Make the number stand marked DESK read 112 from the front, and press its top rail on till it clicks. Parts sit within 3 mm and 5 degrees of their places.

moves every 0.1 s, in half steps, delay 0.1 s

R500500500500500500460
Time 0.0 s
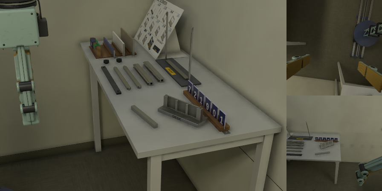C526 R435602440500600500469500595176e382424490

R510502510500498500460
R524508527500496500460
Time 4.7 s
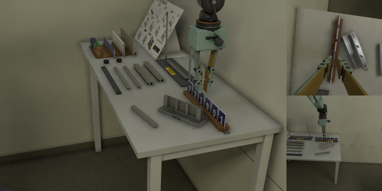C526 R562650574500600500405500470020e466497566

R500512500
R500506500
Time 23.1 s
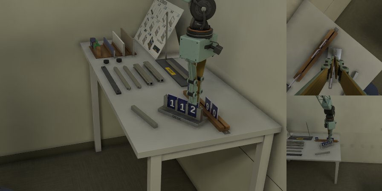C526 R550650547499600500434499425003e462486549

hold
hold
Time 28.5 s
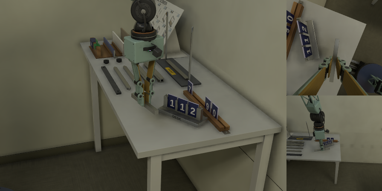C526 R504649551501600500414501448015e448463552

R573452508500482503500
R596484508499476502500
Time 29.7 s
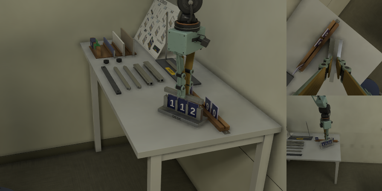C526 R540645555500600500434501425015e457477554

R500506500
R501510498
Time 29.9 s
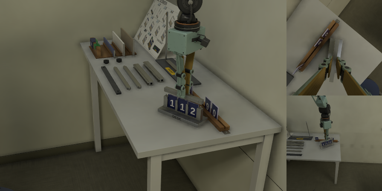C526 R540645555500600500434500425015e457477554

R501514498
R500514500
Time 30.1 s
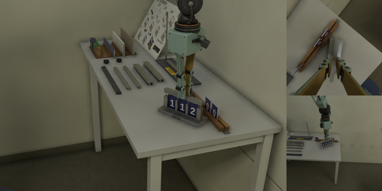C526 R541647555500600500434500425015e457478554

R499514502
R500516500
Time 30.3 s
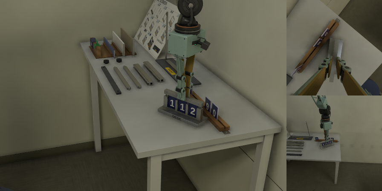C526 R541648555500600500434500425015e458479554

R500516500
R500516500
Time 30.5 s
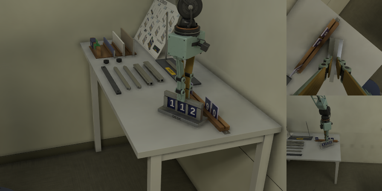C526 R540650555500600500434500425015e459480554

R500518500
R501522498
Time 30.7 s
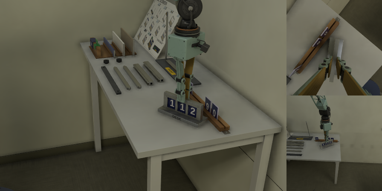C526 R540650555500600500434500425015e459480554

R501524498
hold
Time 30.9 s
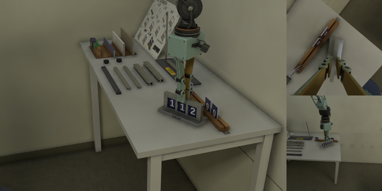C526 R540650555500600500434500425015e459480554

hold
R500516500
R500506500
R500500500
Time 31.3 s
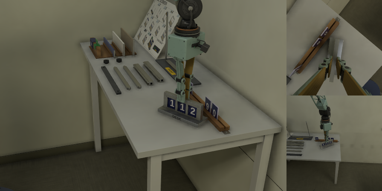C526 R540650555500600500434500425015e459480554

R500496500
hold
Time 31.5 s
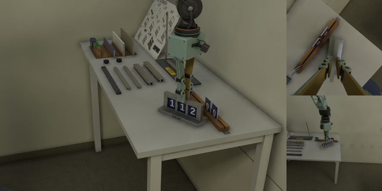C526 R540650555500600500434500425015e459480554

hold
R500496500500500500525
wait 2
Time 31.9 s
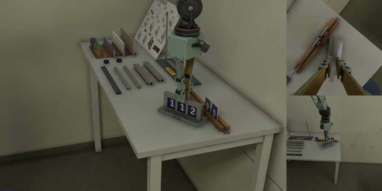C526 R540650555500600500434500425015e459480554

hold
hold
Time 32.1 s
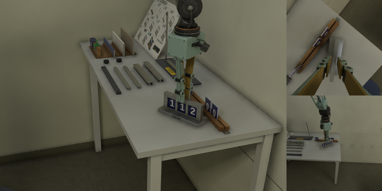C526 R540649555500600500434500425031e459480554

hold
R500490500500500500540
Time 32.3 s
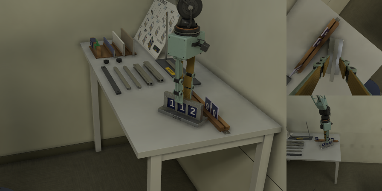C526 R540650555500600500434500425040e459480554

R500472500500500500540
R496446499500500500540
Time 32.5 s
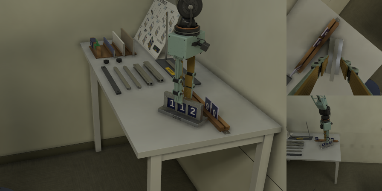C526 R541648555500600500434500425056e458479554

R490422500500500500527
R483412499
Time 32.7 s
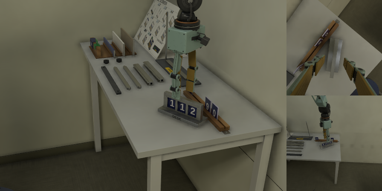C526 R540642555501600500434500425080e456476554

R474418500
R474440500
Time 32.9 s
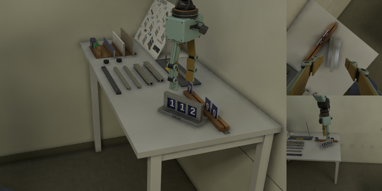C526 R538632555501600500434501425090e452469554

R480460499
R490478500
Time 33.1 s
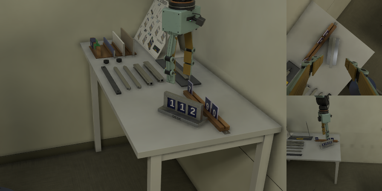C526 R535626555502600500434501425090e448463554

R496494499
hold
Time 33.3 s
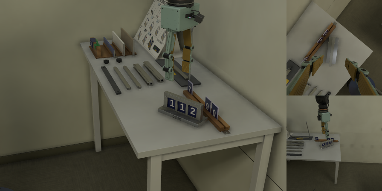C526 R534625555501600500434501425090e446461554

hold
hold
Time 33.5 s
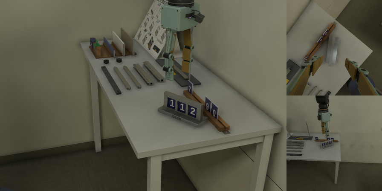C526 R534625555500600500434500425090e446461554

hold
hold
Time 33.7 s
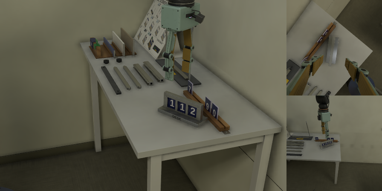C526 R534625555500600500434500425090e446461554

hold
hold
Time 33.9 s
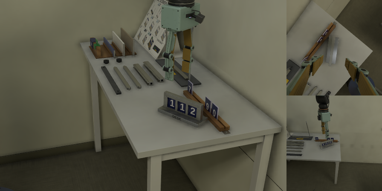C526 R534625555500600500434500425090e446461554

hold
hold
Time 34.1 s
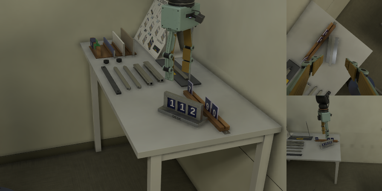C526 R534625555500600500434500425090e446461554

hold
hold
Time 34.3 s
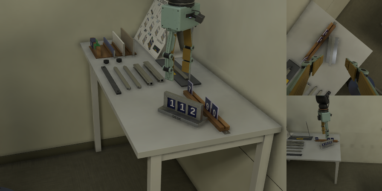C526 R534625555500600500434500425090e446461554

done
